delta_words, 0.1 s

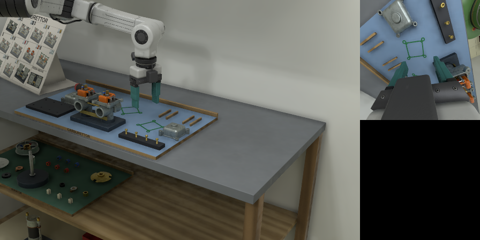R -99 604 1561, -1 100 0, -79 -1 -62, 70. Base. Camera 705, 1 39 92, 100 -2 0

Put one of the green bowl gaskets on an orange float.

R right 17 down 37 cw 2 tipright 1 B500500500
